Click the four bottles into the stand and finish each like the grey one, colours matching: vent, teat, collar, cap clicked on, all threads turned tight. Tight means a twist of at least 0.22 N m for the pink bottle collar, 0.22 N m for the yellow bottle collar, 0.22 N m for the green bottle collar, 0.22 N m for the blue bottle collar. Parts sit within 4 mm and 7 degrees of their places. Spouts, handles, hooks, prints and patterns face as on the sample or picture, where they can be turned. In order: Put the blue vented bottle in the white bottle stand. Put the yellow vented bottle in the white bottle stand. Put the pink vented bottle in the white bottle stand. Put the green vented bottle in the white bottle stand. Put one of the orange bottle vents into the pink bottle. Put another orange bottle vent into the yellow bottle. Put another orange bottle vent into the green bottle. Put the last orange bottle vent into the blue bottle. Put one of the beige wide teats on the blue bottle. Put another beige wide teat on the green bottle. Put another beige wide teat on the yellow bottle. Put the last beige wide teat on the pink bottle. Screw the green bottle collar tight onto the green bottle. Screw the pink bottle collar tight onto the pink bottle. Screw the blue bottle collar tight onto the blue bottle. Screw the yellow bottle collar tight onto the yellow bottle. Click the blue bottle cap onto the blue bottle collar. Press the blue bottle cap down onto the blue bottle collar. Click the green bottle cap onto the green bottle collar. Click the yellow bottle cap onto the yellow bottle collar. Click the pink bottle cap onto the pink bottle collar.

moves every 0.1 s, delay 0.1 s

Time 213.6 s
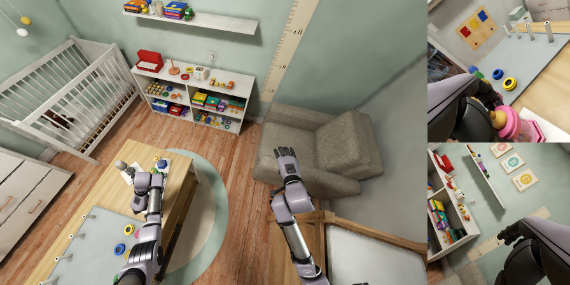C561 R575661314530582548482455587096t515488623i526605624m505606625r484606622l460602603e578650192 L396721276502600502564497577050t515487624i523421625m505422625r489460562l473462556e443653220

L500501500502550501500
L501501500502549501500
L500501500502548501500m500503499
L500501500502548501500
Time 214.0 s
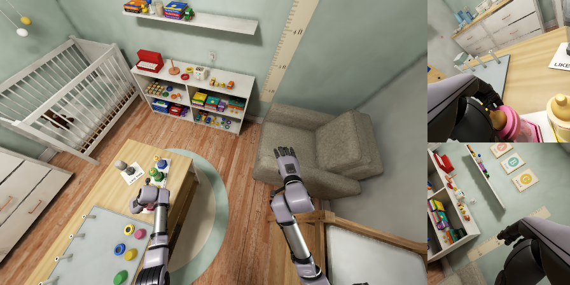C561 R575661314530582548482455587096t515488623i526605624m505606625r484606622l460602603e578650192 L396721276502600501599497515050t515486624i523421625m505422626r489460562l473462556e447656201

L500501500502549501500
L501501501502549501500m500502500
L501501500502549501500
L500500500502550501500t501498500
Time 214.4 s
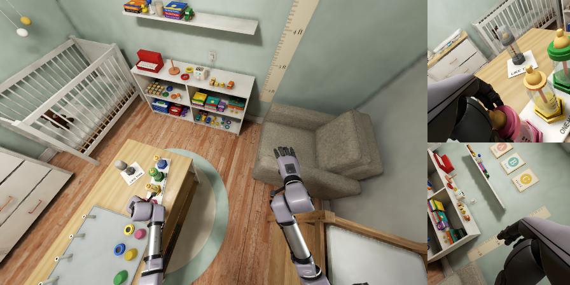C561 R578659313530582548482455587096t515488623i526605624m505606625r484606622l460602603e581648191 L399720275502600501584499446050t515487624i523421625m505422625r489460562l473462556e444654184

L500500500502550501500
L500500501501549501500
L500501500501550501500
L500501500501550501500
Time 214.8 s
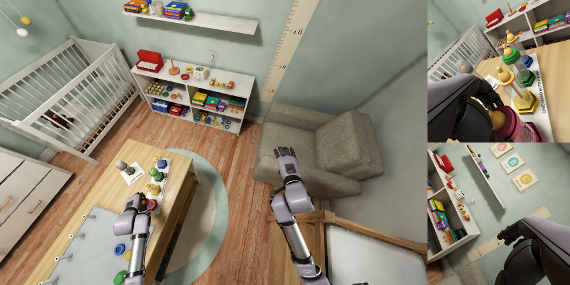C561 R575661314530582548482455587096t515488623i526605624m505606625r484606622l460602603e579650192 L396721276501600501527501404050t515487624i523421625m505422625r489460562l473462556e426652178

L501500500501550500500
L501500500501550500500
L500500500501550500500
L500500500501550500500
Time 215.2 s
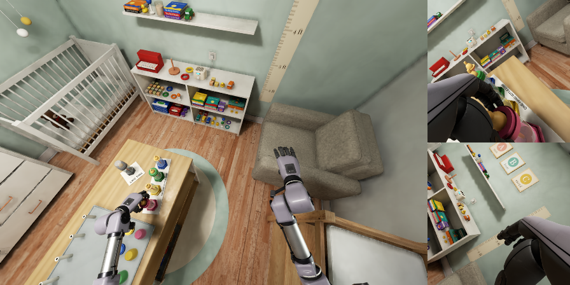C561 R578659313530582549482455587096t515488623i526605624m505606625r484606622l460602603e581648191 L399720275501600502464502407050t516487624i523421625m505423625r489460562l473462556e415647181

L500500500500549500500
L501500500500550500500
L501500500500550501500t499498500
L501500500500551501500i500501500
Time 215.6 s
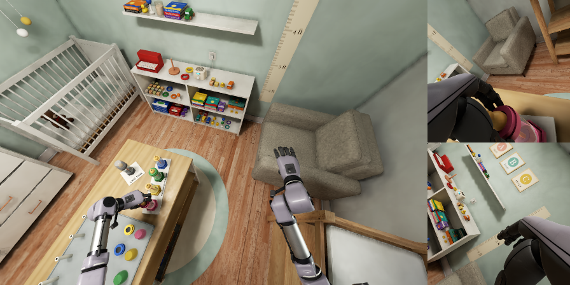C561 R575661314530582549482455587096t515488623i526605624m505606625r484606622l460602603e578650192 L396722277502600504407503462049t516487624i523421625m505423625r489460562l473462556e406646205

L500500500499550501500t498498500
L500500500499543501500
L501500499498533501500t499499500
L500500498498520501500t500499500
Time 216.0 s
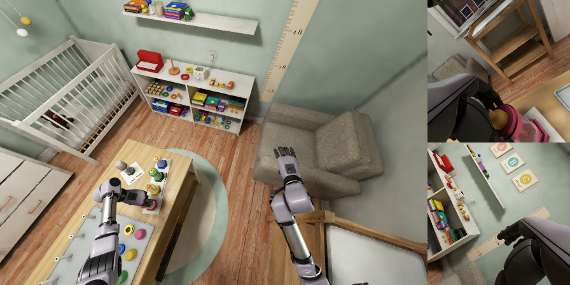C561 R575661314530582549482455587096t515488623i526605624m505606625r484606622l460602603e578650192 L396722277503600505402502521049t515486624i523420625m505423625r489460562l473462556e410645221

hold
hold
L500500499499505501500
L501500499500511501500t500491499i500506500m500504499
